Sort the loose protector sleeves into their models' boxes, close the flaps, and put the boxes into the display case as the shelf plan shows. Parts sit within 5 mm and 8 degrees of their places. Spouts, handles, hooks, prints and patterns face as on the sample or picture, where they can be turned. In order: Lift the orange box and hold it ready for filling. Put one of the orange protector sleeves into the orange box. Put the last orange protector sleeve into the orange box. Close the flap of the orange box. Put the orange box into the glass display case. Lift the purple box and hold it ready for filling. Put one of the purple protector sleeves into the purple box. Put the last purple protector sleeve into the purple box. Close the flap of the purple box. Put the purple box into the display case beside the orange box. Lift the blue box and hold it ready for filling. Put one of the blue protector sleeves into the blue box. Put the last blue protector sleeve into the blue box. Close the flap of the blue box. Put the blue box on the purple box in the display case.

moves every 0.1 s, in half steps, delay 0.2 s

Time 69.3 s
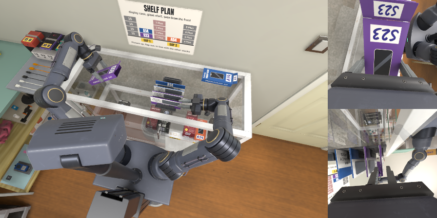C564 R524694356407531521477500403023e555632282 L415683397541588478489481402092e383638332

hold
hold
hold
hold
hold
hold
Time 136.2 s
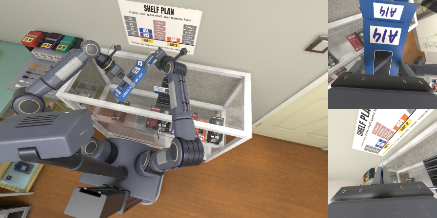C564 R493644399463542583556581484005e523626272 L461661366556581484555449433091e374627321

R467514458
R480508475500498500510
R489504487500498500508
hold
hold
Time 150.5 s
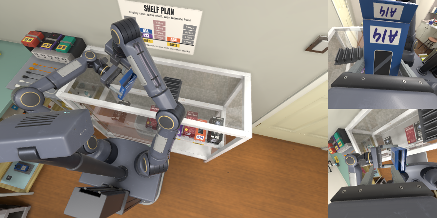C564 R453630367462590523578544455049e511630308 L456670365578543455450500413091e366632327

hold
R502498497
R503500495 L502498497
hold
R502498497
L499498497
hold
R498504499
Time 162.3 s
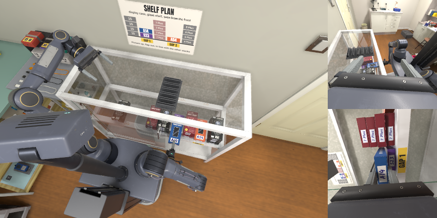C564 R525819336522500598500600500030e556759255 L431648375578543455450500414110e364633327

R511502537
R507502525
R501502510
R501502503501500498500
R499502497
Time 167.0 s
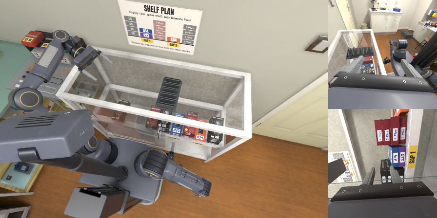C564 R523806325523500597500600500043e560750248 L431649375578543455450500414110e364633327

hold
hold
R501510510
R505522524
R508540542
R514554556
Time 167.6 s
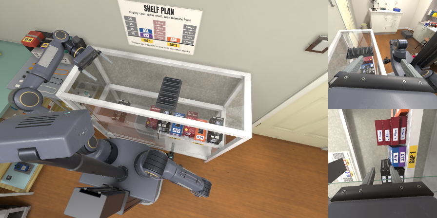C564 R523806326523499597500600501043e560751248 L431648375578543455450500414110e364633327

R514556564498500499500
R515552566
R513536558
R511520548
R509506533
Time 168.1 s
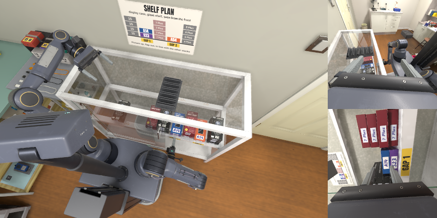C564 R526819340523499597500600501043e556760258 L431648375578543455450500414110e364633327

R505500519
R503498511
hold
hold
R498498492
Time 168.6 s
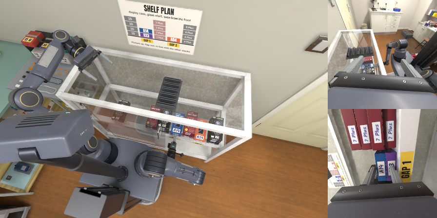C564 R528822349523500597500600500043e556762263 L431648375578543455450500414110e364633327

R493496475
R490494462
R489494455
R490494457
R494496471
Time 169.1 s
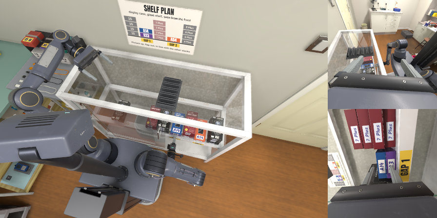C564 R527822345523500597500600500043e556761261 L431649375578543455450500414110e364633327

R496498486
hold
R499498497
hold
hold
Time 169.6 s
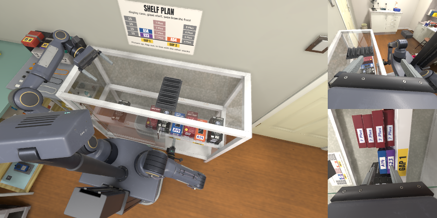C564 R526821339523500597500600500043e555760257 L431648375578543455450500414110e364633327

hold
R514500496
R535500492
R561500487
R579500483
R593500480
R598500478
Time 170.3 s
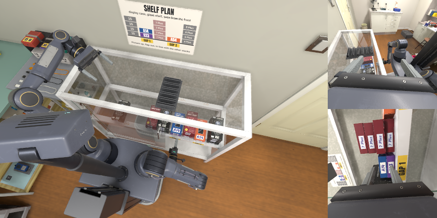C564 R533821337523500597500600500043e558757257 L431648375578543455450500414110e364633327

R600500479
R599500481499500502500
R598500483
R592500489500500500500
R574502504
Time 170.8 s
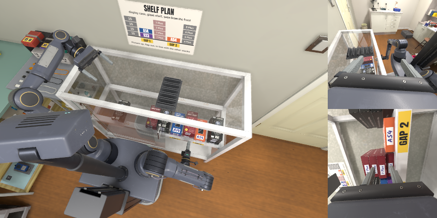C564 R559821332522500597500600500043e564748256 L431648375578543455450500414110e364633327

R560502516
R541502526
R524500526
R511500520
R504498514
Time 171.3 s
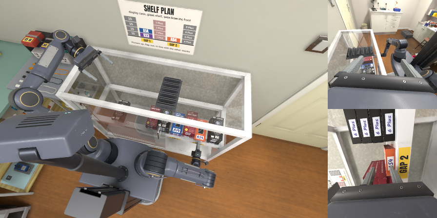C564 R578822335522500598500600500043e567746261 L431648375578543455450500414110e364633327

R500498507e503498511
hold
R498496492
R494494478
R488488454
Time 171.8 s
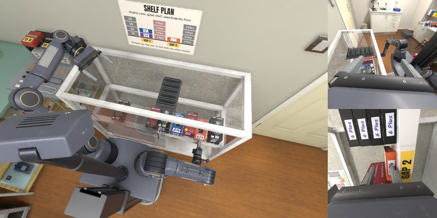C564 R579822337522500597500600500043e567746263 L431649375578543455450500414110e364633327

R483482430
R481476422
R481474424
R485472438
R489474455
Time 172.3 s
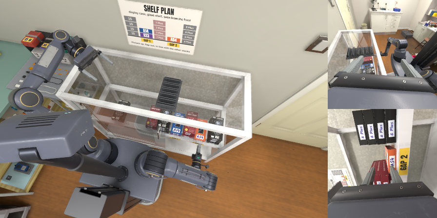C564 R576819324523500597500600500043e567742255 L431648375578543455450500414110e364633327

R494482471
R495490485
R497494494
hold
hold
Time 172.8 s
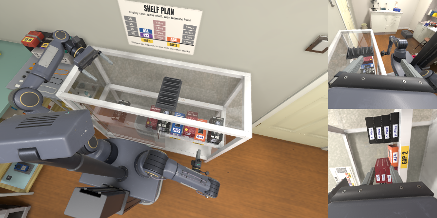C564 R574814313522500597500600500043e567736248 L431648375578543455450500414110e364633327

hold
hold
R498498499
hold
hold
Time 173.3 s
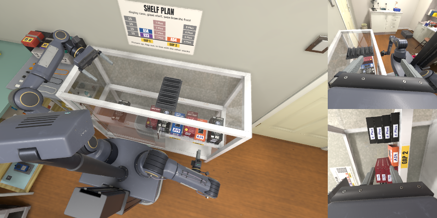C564 R574813313522500597500600500043e568736248 L431648375578543455450500414110e364633327

hold
hold
hold
hold
hold
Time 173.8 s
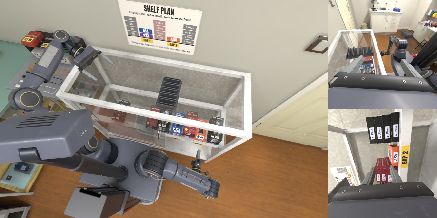C564 R573813313522500597500600500043e568736248 L431648375578543455450500414110e364633327

done
